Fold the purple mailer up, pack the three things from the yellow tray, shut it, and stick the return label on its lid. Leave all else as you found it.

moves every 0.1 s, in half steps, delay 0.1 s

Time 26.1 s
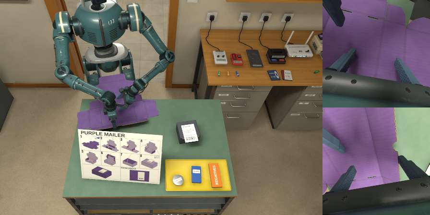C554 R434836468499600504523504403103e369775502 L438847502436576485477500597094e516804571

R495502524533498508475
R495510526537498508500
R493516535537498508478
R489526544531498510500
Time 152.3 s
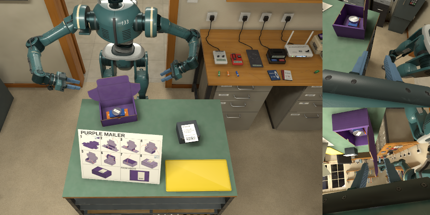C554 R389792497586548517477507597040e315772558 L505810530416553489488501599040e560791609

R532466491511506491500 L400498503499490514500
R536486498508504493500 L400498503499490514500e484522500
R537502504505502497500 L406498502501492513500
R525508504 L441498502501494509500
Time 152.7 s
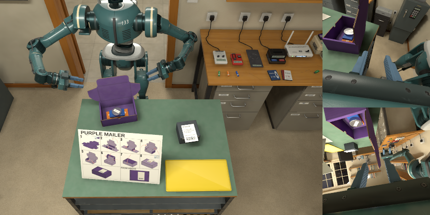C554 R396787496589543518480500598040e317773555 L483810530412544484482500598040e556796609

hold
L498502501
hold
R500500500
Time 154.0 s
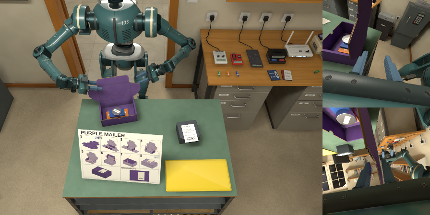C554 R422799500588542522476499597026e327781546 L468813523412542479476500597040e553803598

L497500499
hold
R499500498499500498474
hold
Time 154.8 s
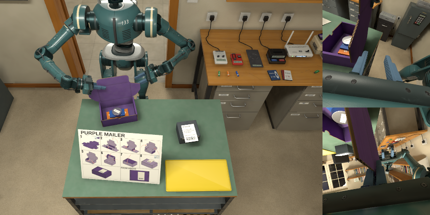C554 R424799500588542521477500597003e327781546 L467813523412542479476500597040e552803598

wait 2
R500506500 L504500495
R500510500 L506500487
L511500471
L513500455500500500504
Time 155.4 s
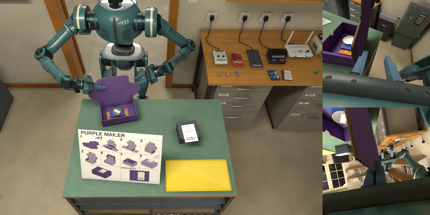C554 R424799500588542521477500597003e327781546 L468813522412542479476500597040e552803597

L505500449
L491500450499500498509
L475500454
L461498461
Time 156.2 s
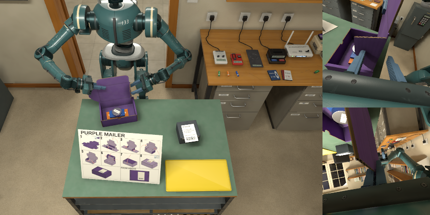C554 R424799500588542521477501597003e327781546 L458813504412543478476500597044e544810576

L464500502
L473500505501500502479
L481500504
L489500502500500500481
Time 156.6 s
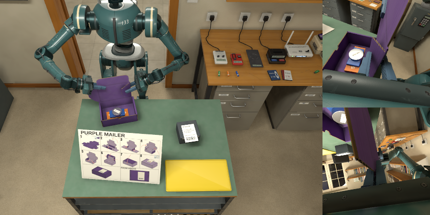C554 R424799500588542521477501597003e327781546 L452813505412542478476500597019e541812575

hold
R503510501501500502500 L497500499
L496500500
R501510502
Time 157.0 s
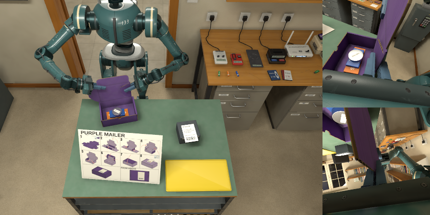C554 R424799500588542521477500597003e327781546 L451813505412542477475500597007e541812575

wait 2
R501506502501498502511 L496504500
R497500499501498502514 L496506500
R474486495 L496508500
R445470486500500500505
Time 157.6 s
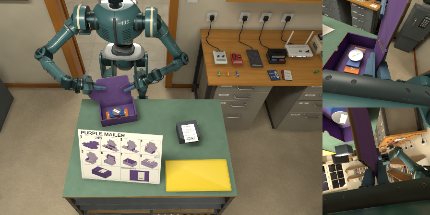C554 R424800500588542522476500597013e327781546 L451813504412542478475500597007e540812574

R425464484
R422466490500500500504
R432482519
R448506545
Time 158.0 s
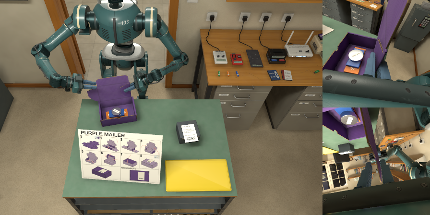C554 R409793498588542521476500597022e322777550 L451813504412542478475500597007e540812574

R464544537
R478576513
R485592497e503522510
R488586491500500500507
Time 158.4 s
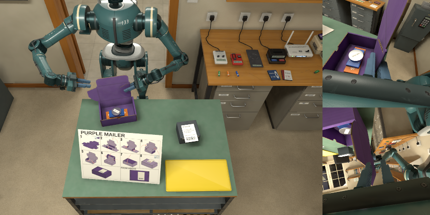C554 R401801505588542521476500597022e316778559 L451813504412542478475500597007e540812574

R497554476
R510520462501500502518
R522502459
R534500466500500500516
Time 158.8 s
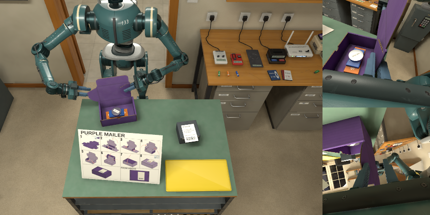C554 R400812500588542522476500597037e320782556 L451813504412542477475500597007e540812574

R543500479
R548500488
R554500496
R555500502498502501489
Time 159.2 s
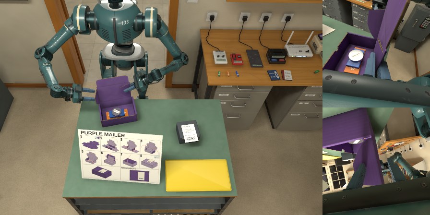C554 R409813495588542522476500597053e326784550 L451813504412542476474500597007e540812575

R549498513500500500500
R541500518500500500475
R529500518
R521500516500500500479
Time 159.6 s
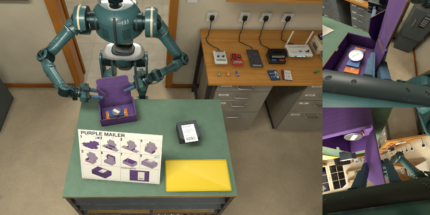C554 R419812497588542521477500597034e329786548 L451813504412541478476500597007e540812574

R513500513
R507502508500498500482
R503502501
R503502498
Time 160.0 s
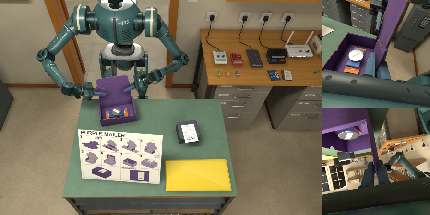C554 R422812500588542521477500597010e328787548 L451813504412541478476500597007e540812574

hold
hold
R503506501 L501504502501504497510
R503508501 L503502501501504497523
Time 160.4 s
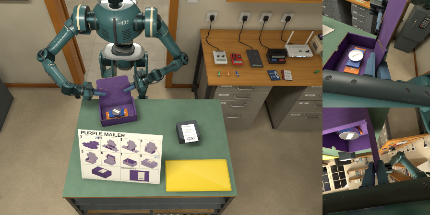C554 R422812499588542520478500598008e328787548 L451813504412541477475500597007e540812575

L509498495
L517498493500500500523
L530498492
L543500493500500500504
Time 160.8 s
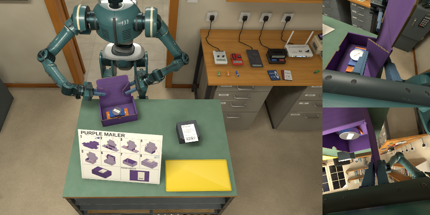C554 R422812499588542521477500597008e329787548 L454812503412542478476500597044e542811575

L553502508
L556498525501500497485
L532484542503500489500
L495468551506500475486
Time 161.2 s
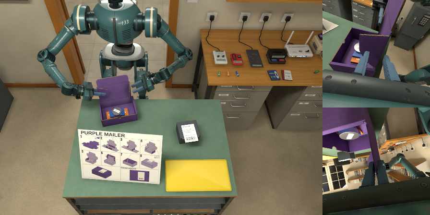C554 R422812499588542521477500597008e329787548 L464812507413544478476500597029e548807580

L467456547505500462500
L454452532504500456500e483480396
L449454512500498453500e440496363
L444456496498496453503e410488344
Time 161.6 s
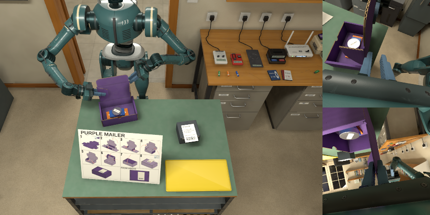C554 R422812499588542521477500597008e329787548 L457802515429567480476504597020e550801569

L438456490496496454500
L436454489493496453509
L432454491489494453500e382402363
L431458494485492455514e394372386
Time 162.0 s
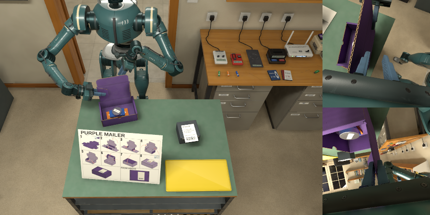C554 R422812499588542521477500597008e329787548 L442792514456586475476516596030e528794536

L458474483485492462500e432386428
L491490468488494472519e475414466
L510506462491494477500e495438484
L513516462489492477518e493448488
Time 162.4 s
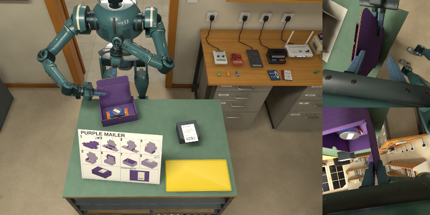C554 R422812499588542521477500597008e329787548 L435787510481592464477531592056e512770519

L510528466488490475500e487454489
L510534469486488473513e482456490
R500508507497496499500 L508542474488490475500e479464492
L507544477488490479500e474474495
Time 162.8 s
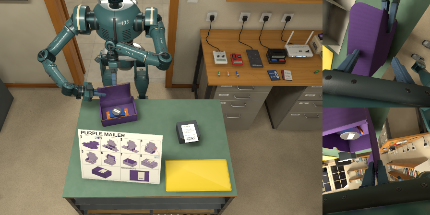C554 R423812499588542520478499598008e329787548 L436793504502589455478544587078e509760516

R499508505 L506548487494492485500e484478496
L503550494499496494500e490488499
L503540498e500494500
Re498498497 L503520498503500501500e503500501
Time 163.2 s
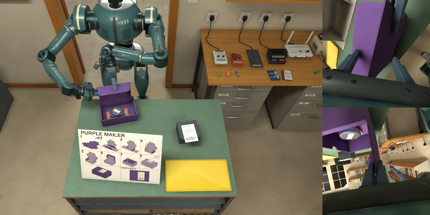C554 R422812499589541521478500597008e329787548 L437802501512586450479551583079e504754515

hold
hold
R492506498499494503510
R483502494499492503523
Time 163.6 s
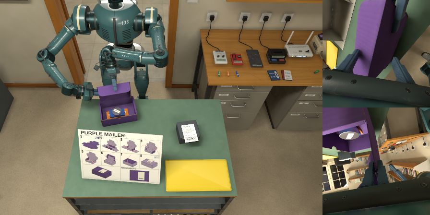C554 R422812499589541521477500597008e329786548 L437803501512586450479551583079e504754515

R478500487
R482496481498498501526
R475498478
R465500476500498500507
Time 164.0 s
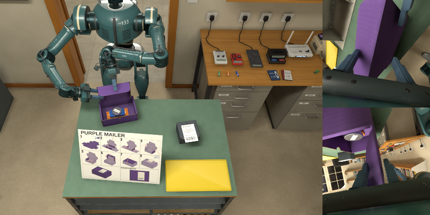C554 R418812496587542523474500597040e329785547 L437803501512586450479551583079e504754515

R448500482
R437502491499502498484
R452512510500510496500
R474522527502516492478
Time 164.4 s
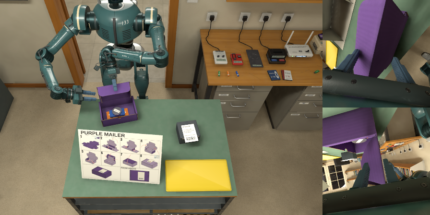C554 R407813493588541522475500597029e327784548 L437803501512586450479551583079e504754515

R484526532503518489500
R490530531502520487482
R507540531500518488500
R527554530502514492500
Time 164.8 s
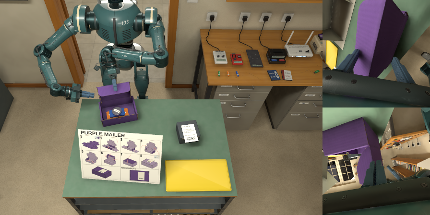C554 R405820501594533509491501600000e320788562 L437803501512586450479551583079e505754515

R551564523501508495500
R569568515e532538491
R570562505
R562552498
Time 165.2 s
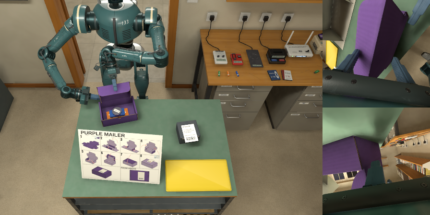C554 R418834505595530506494500600000e325796562 L437803501512586450479551583079e504754515

R542534489
R525516483
R510504485
L498506504
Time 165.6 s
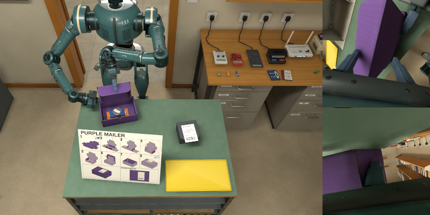C554 R424839503595530506494500600000e331800558 L437803501512586450479551583079e505754515

R501502497
hold
L498506501503502501486
L504508484
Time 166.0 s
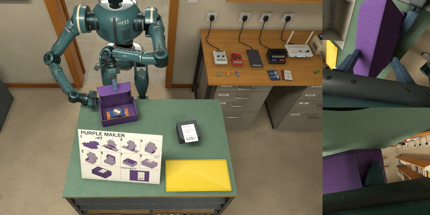C554 R424839503595530506494500600000e331800558 L437803501513586450479551583079e504754515

L509510464504502502483
L511518456
R501502497 L511524459504500502503
L508532463505500501500
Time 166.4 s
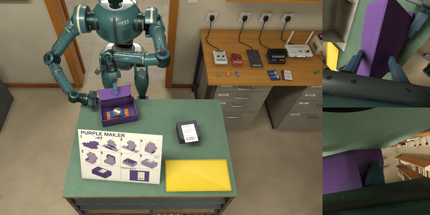C554 R424839502595530506494500600000e331800558 L439805493512586450479551583062e507754516

L509538464511500503500
L508540470520502507500
L505540474528502509500
L505540476536500509500
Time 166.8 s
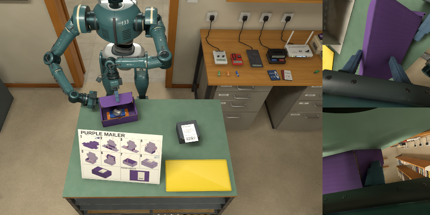C554 R424839502595531505494500600000e331800558 L441811486510591459478542588065e510757516

L504542479541500511500
L502542483544502511500
L500540484544502511500
L499540487542500512500
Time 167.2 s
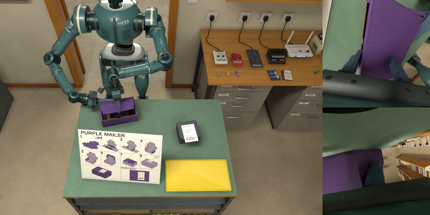C554 R424839502595531506494500600000e331800558 L443818481504599488476512596066e510762517

L498540489540500513500
L498542492543500514500
L496540493539500512500
L495526499523500507500
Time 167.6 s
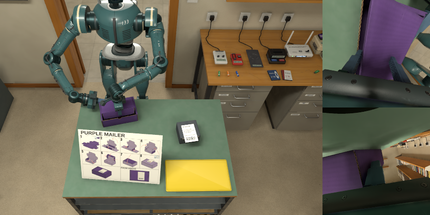C554 R424839502595531506494500600000e331800558 L444826478496598520476479595065e504767517

L494512501508500505500
L495506503
hold
L495506503497500502507
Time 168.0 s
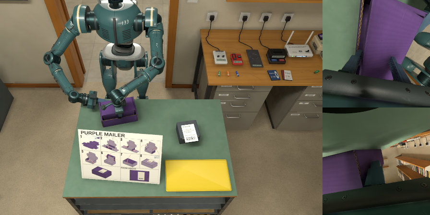C554 R424839502595531506494500600000e331800558 L444828478494596527477473593065e499769517

L496508498486500499500e519494500
L499510491474500495518
L502512487474500495500
L503514485479500496514
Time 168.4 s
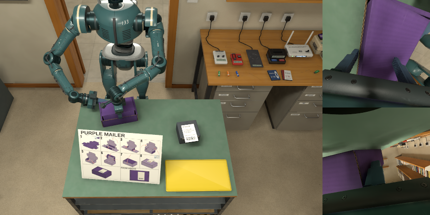C554 R424839502595531506494500600000e331800558 L444828476497599514476486596084e502767516

L503516482486500499500
L503518485491502501507
L504522486493500500500
L503522489
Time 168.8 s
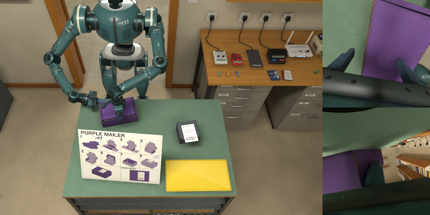C554 R424839502595531505494500600000e331800558 L444831473499600505476495597100e503768517

L501516495
hold
hold
R482476525 L502484499
R464446545 L504458500497500499493
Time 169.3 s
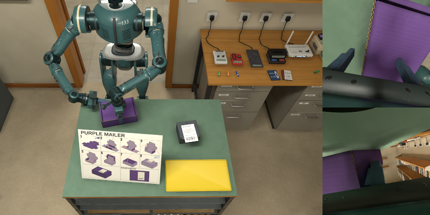C554 R424839502595531505494500600000e331800558 L444832472499600504476495597100e503768517

R461424532 L512442505
R471414510496498505510 L526446508500500500486
R474426492483494515507 L536458509
R471446487470490524505 L541468511500500500491
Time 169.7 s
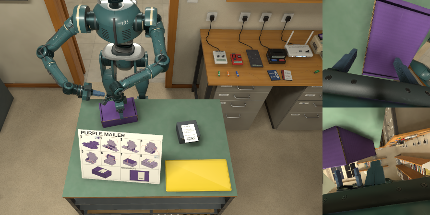C554 R417824508594532505494502600004e320791564 L447822473499600503476497597085e507764517

R469468486464486530500 L542474512
R470484485461486532507 L542476512500502500490
R474494483461486532500 L543478510e542486512
R473496481461486532503 L543478510500500500490e539482512
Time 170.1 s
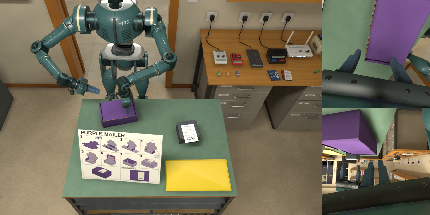C554 R411816505585553502482524595012e316782562 L457816475499600503476497597067e517761519

R474500483460486535500 L544476511
R472502484460486535504 L542478512503500501491
R473500481461486532500 L541476511
R473500481461486532504 L543478510500500500491
